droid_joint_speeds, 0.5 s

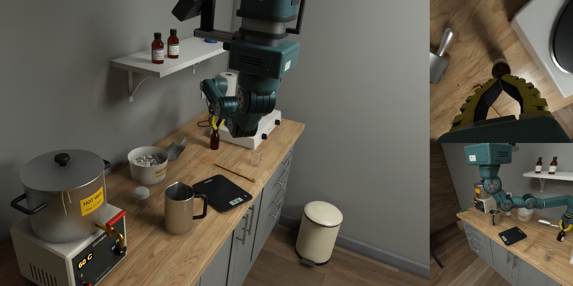R joints 45 32 46 18 0 -94 158, 337 -426 117, 1 -1 -100, -40 -92 1, 0. Torso joints 604. Base. Camera -356 1047 890, 38 -80 -47, -88 -46 8

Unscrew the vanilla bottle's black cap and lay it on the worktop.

[-0.01, -0.06, 0.03, 0.02, -0.01, 0.01, -0.02, 1.00, -0.001, 0.000, 0.000, 0.000]
